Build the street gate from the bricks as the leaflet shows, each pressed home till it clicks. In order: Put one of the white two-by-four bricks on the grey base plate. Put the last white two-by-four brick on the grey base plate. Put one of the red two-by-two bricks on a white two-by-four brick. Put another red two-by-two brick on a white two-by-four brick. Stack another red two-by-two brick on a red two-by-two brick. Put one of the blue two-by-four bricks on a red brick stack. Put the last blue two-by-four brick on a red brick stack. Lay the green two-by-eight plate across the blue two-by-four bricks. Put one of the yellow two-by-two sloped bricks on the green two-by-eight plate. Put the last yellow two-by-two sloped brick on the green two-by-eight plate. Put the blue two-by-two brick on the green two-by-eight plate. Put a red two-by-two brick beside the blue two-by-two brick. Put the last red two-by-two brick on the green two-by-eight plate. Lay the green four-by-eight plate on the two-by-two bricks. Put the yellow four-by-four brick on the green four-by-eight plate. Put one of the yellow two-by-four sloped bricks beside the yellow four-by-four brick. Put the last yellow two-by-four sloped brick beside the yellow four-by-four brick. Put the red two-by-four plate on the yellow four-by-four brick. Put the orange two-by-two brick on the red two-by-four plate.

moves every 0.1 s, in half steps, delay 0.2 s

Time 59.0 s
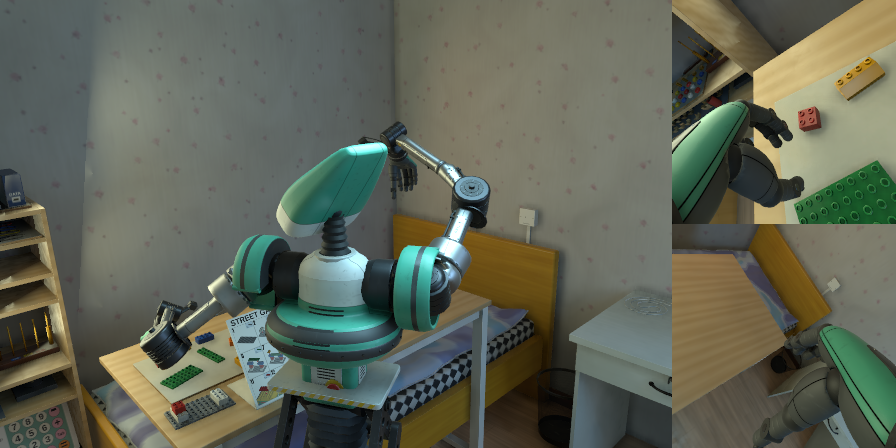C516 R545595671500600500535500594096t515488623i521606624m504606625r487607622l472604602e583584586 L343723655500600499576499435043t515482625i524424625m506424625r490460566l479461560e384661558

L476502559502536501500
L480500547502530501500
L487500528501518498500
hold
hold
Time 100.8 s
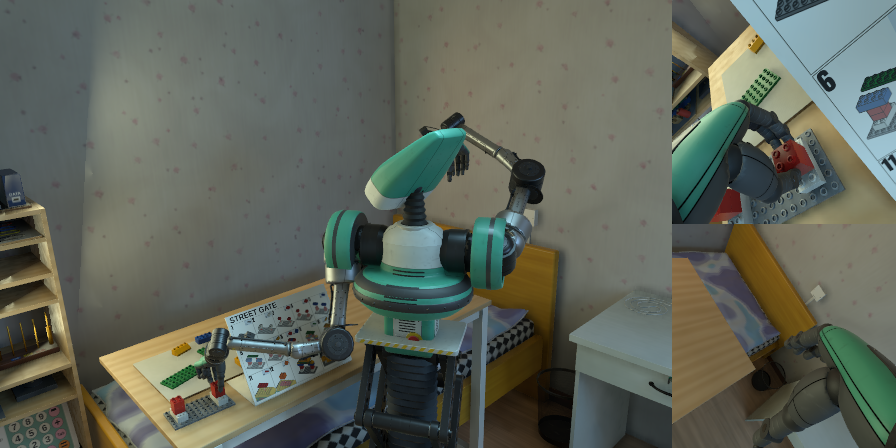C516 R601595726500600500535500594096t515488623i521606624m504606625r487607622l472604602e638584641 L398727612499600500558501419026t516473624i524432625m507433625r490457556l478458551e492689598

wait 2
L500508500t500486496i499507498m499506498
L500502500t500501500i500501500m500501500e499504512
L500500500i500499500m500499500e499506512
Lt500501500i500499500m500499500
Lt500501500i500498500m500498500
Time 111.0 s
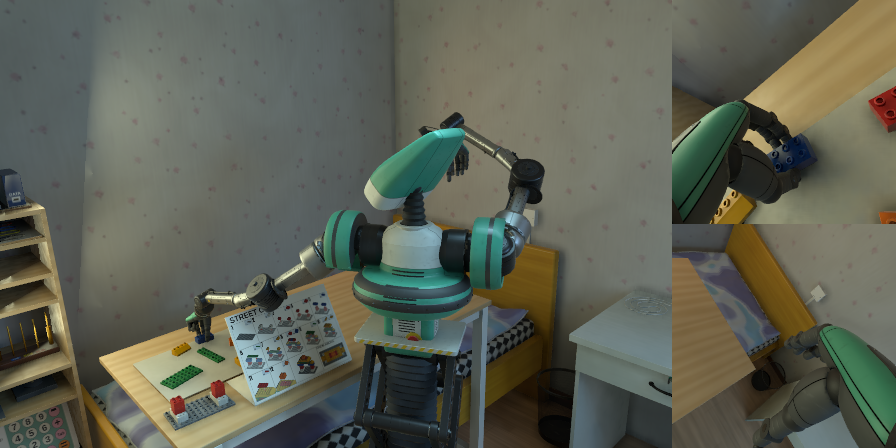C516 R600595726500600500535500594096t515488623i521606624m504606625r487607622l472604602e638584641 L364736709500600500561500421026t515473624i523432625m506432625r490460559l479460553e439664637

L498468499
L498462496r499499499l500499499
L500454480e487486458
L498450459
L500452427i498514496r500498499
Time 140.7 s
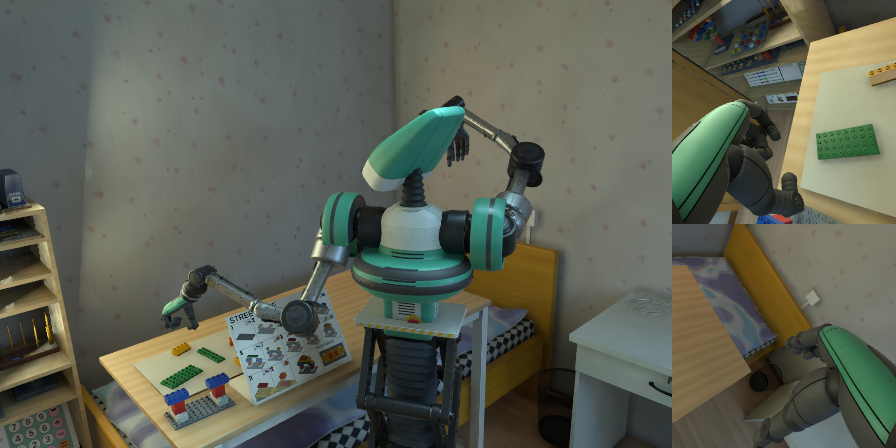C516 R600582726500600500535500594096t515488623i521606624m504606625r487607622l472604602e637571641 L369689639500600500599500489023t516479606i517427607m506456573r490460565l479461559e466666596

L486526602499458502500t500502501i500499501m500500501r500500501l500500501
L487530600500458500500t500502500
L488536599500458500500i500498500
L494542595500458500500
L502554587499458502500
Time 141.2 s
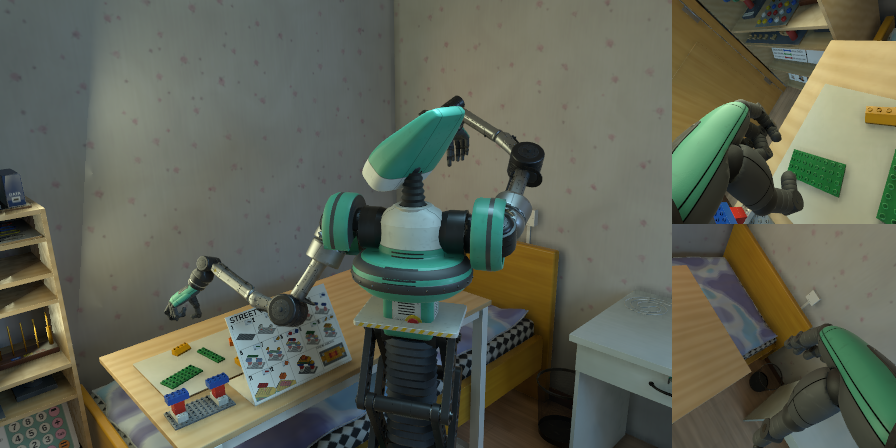C516 R600582726500600500535500594096t515488623i521606624m504606625r487607622l472604602e637571640 L365697664501600500597499524025t516481606i517426608m506456574r490460566l479461560e457668617

L514564575499458502500
L528578556499458502500
L538586539500458500500
L544590521500458500500
L545584514500462500500
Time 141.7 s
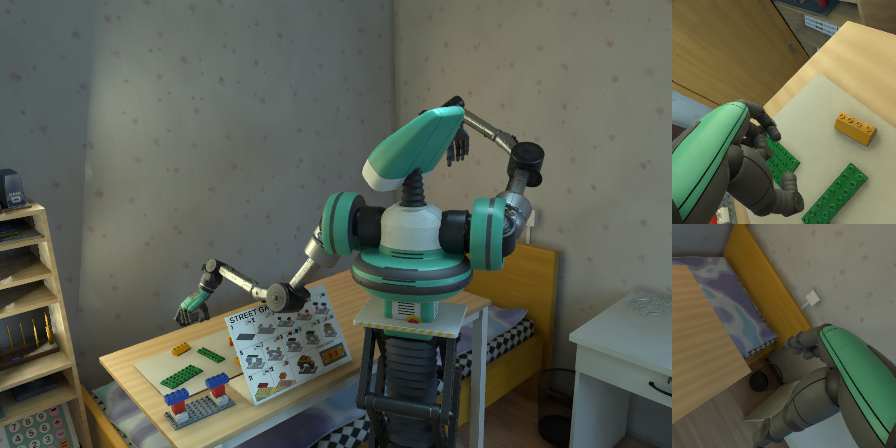C516 R600582726500600500535500594096t515488623i521606624m504606625r487607622l472604602e637571640 L369715679501600499582500557025t516481606i517426608m506456574r490460566l479461560e456668637

L540570507500468500500
L528552506500476500500
L518534503500486500500
hold
hold
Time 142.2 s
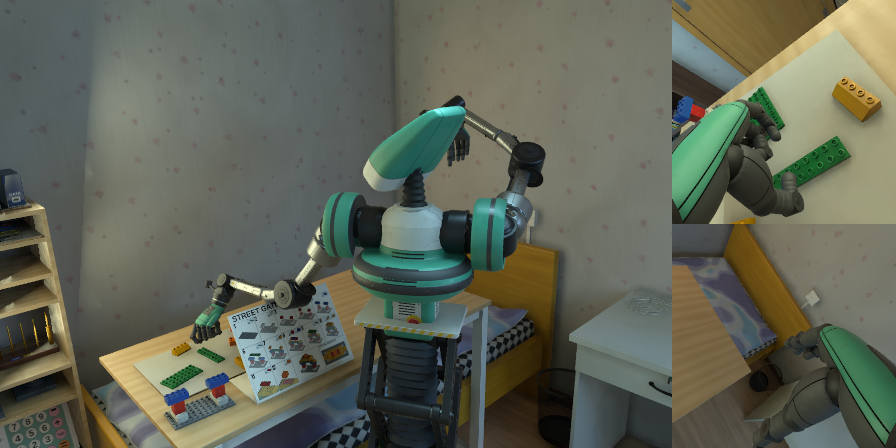C516 R600581725500600501535499594096t515488623i521606624m504606625r487607622l472604602e637571641 L376727680499600501567500574025t516481606i517426608m506456574r490460566l479461560e459668645

hold
Le498500493
Le483494480
Le465486466
Le456478459
Le452470464
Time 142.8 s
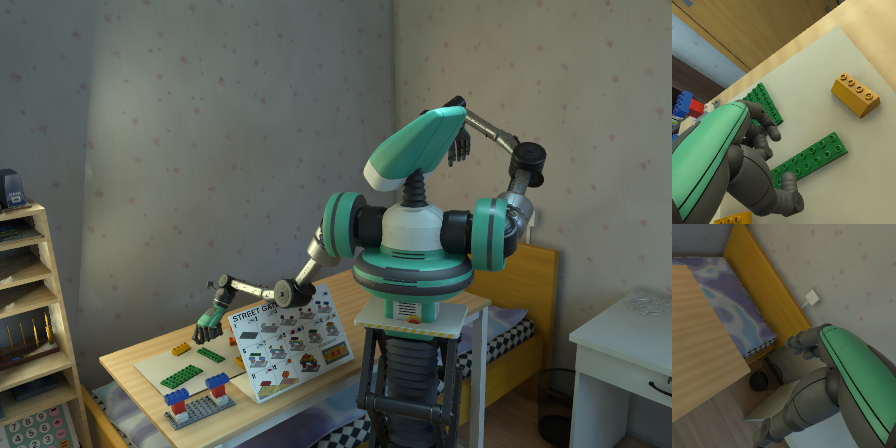C516 R602582727500600500535500594096t515488623i521606624m504606625r487607622l472604602e637571640 L377728681499600500568501574025t516481606i517426608m506456574r490460566l479461560e457667642

L496500495e451464468
Le452460474
L504498501e453456480
L503500502500502500500e455452486
Le462454491
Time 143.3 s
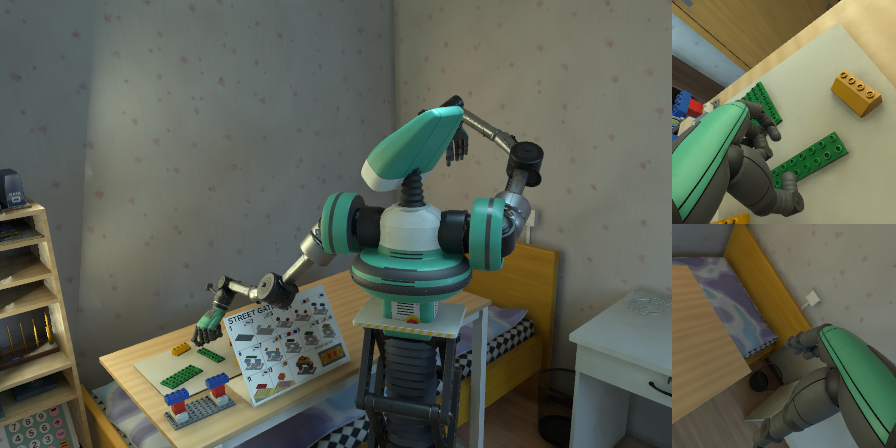C516 R600581726500600500535499594096t515488623i521606624m504606625r487607622l472604602e637571640 L376729680500600500567500574025t516481606i517426608m506456574r490460566l479461560e445659634

L500500497500500497500
L500500497
hold
hold
hold
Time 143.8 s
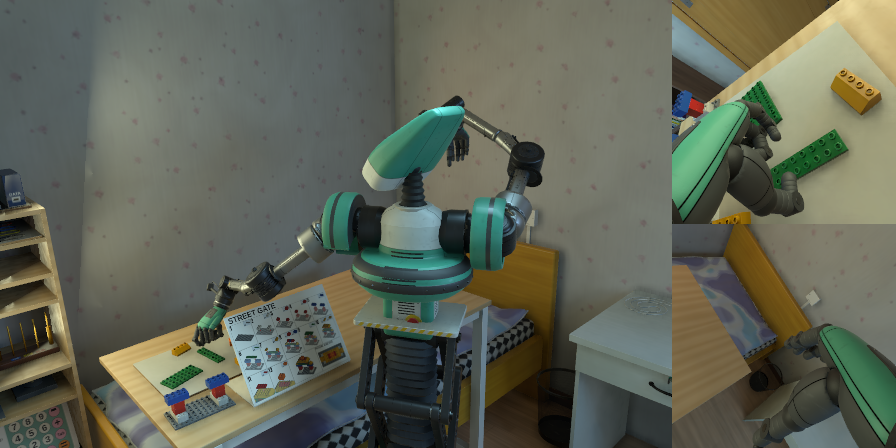C516 R600581726500600500535500594096t515488623i521606624m504606625r487607622l472604602e637571641 L376729680500600500567500574025t516481606i517426608m506456574r490460566l479461560e440653633

L501516498
L502532497
L502542497
L501542498
L502536501
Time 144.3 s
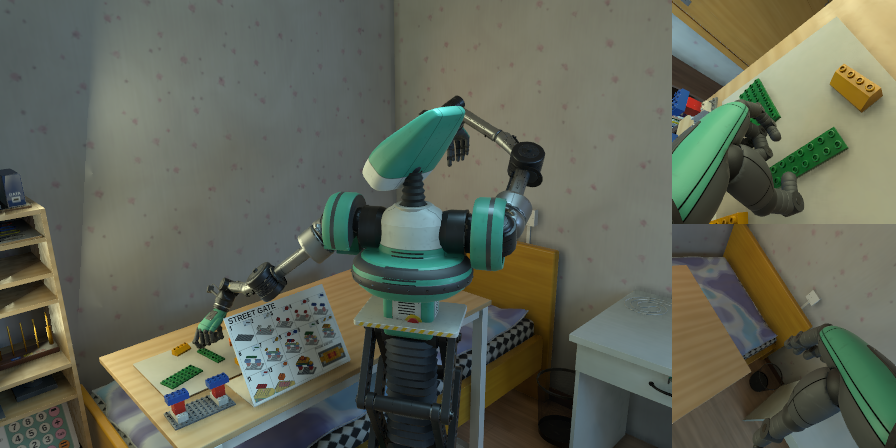C516 R600582726500600500535500594096t515488623i521606624m504606625r487607622l472604602e637571640 L377733680500600500567500574025t516481606i517426608m506456574r490460566l479461560e442654635

L502530501
L502522501
L500518500
L500510500
hold
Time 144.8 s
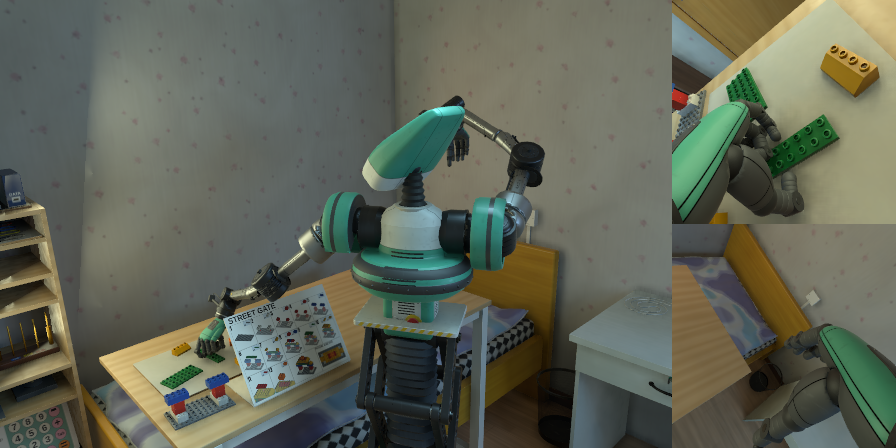C516 R600582726500600500535500594096t515488623i521606624m504606625r487607622l472604602e637571640 L377741680500600500567500574025t516481606i517426608m506456574r490460566l479461560e444656640

hold
hold
Lt501495500i500505501
Lt501490500i501510501
Lt500499500i500501500l500500499
Lt500497499i500503499m500500498r500500498l500500498
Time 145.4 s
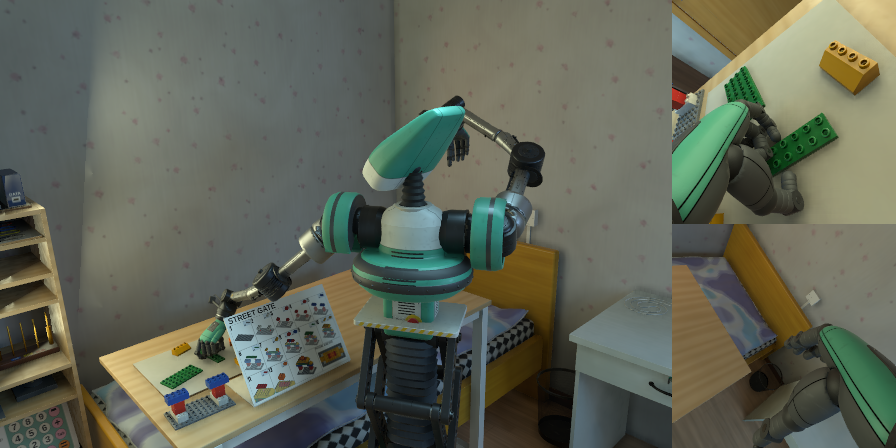C516 R600582726500600500535500594096t515488623i521606624m504606625r487607622l472604602e637571641 L377741679500600500567500574016t517475606i517432607m506456574r490460566l479461560e444656640

Lt501496498i501504498m500500497r500500497l501500497
Lt501493498i501506498m500500497r500500497
Lt501494499i501507499m500500497r500500497l501499497
Lt500493499m500500497r500500497
Lm500500497r500500497l500500498
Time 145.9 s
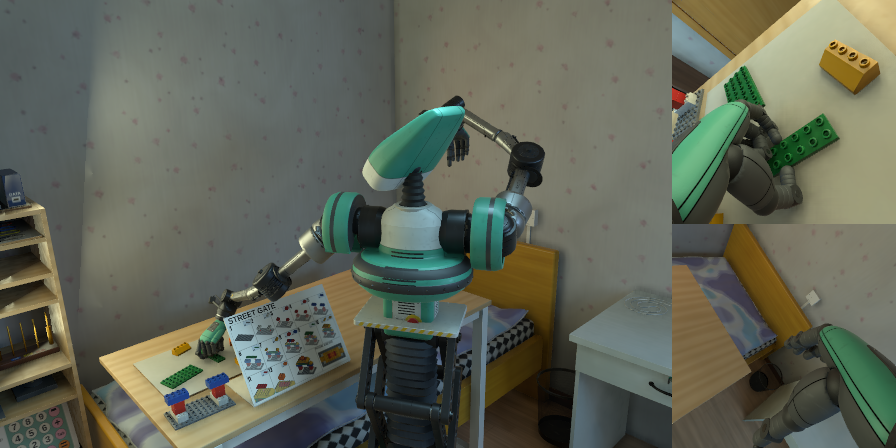C516 R600582726500600500535500594096t515488623i521606624m504606625r487607622l472604602e637571640 L377742680500600500567500574016t517475606i517432607m506456570r490460562l479460556e444656640

Li501508498m500500497r500500497l500500498
Lm500500497l500500498
L500500500m500500497r500499497l500499498
L500492500
L500482500m500499497l500499498
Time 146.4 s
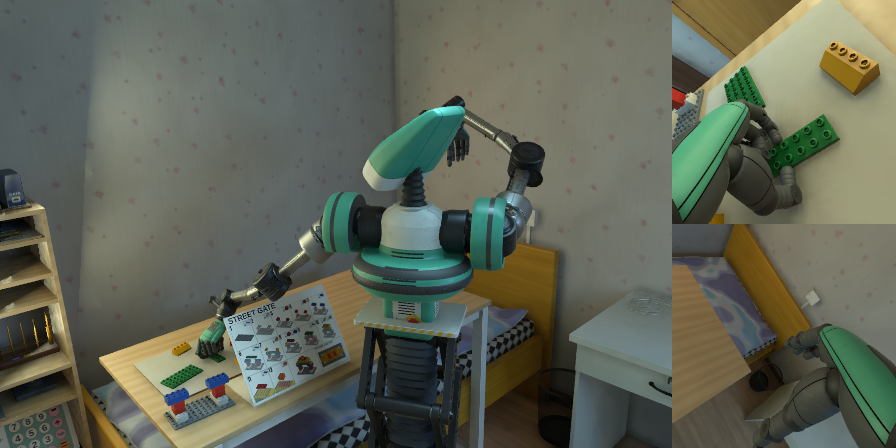C516 R600582726500600500535500594096t515488623i521606624m504606625r487607622l472604602e637571640 L377741680500600500567500574016t517475607i517432607m506456565r490459558l479460553e444656640

L498470499r499499499
L498462496
L490450487500512500500
L480442477500526500500t500492496i501507497r500498499l500499500e470472430
L466440462500536500500e468464416
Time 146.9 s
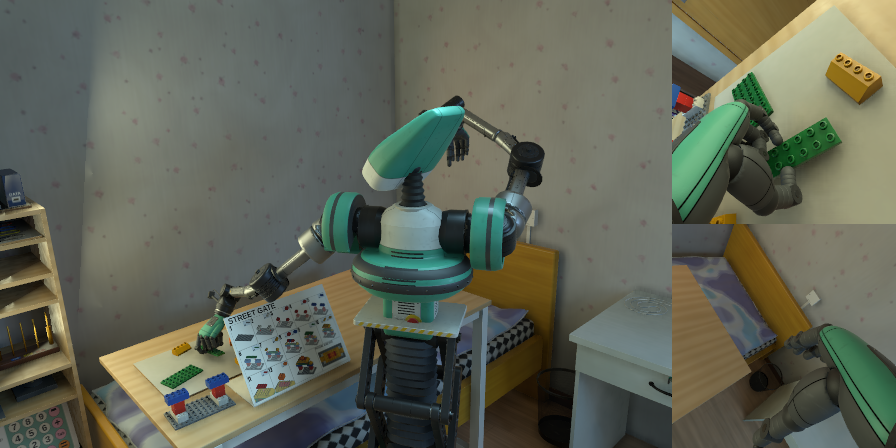C516 R600582726500600500535500594096t515488623i521606624m504606625r487607622l472604602e637571640 L376734679500600500569500572016t517475607i517433608m506455563r490458557l478459551e442654634

L458442453502538501500e475460414
L452444447502540501500
L450444447500540500500e494472421
L450446447500540500500e508490429
L451446448500540500500e519504434
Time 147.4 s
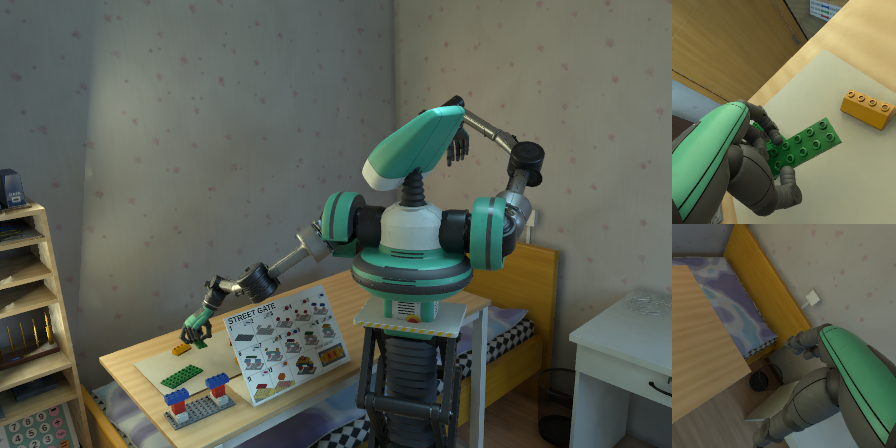C516 R600582726500600500535500594096t515488623i521606624m504606625r487607622l472604602e637571641 L366718667500600500590500543016t517474607i517432608m506455563r490457556l478458551e437645613

L451446446500540500500e523508442
L452448444500540500500e526510449
L458454436500542500500e529512452
L468464429502542501500e534514451
L487480420502542501500e544522448
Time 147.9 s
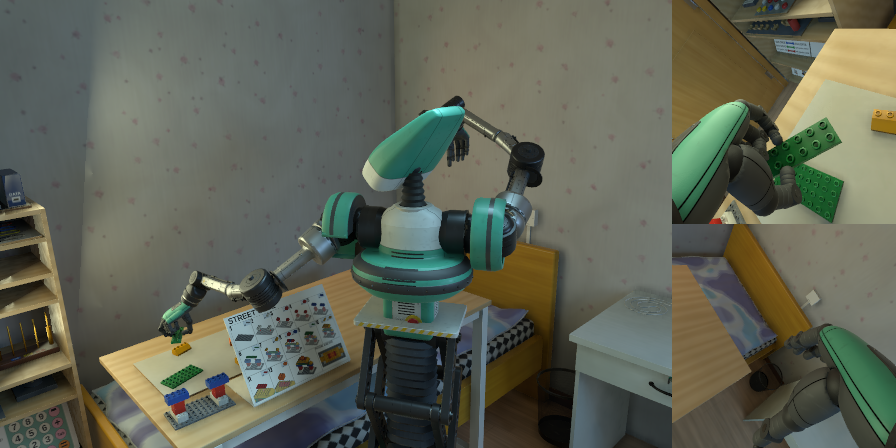C516 R600581726500600500535500594096t515488623i521606624m504606625r487607622l472604602e637571641 L355705652500600500600500509016t517474607i517432608m506455563r490457556l478458551e443647599

L504494415500542500500e552526447
L520506413500542500500e560530450
L531510416500542500500e562526454
L542514421500542500500e559514452
L546518425501542498500e556510455
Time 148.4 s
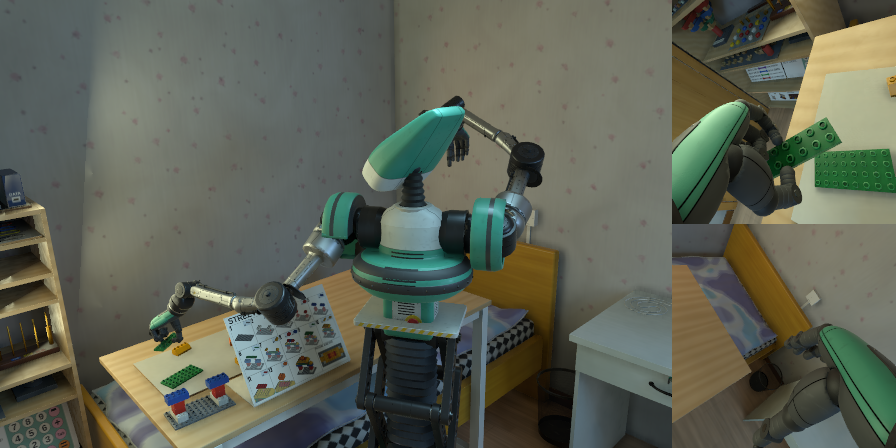C516 R600581726500600500535500594096t515488623i521606624m504606625r487607622l472604602e637571640 L359704631500600500596500474016t517474607i517432608m506455563r490457556l478458551e456653587

L550520430501542498500e557510460
L553522432501542498500e554506465
L556524435500542500500
L556524435502542501500e548502473
L557524438502542501500e547518490
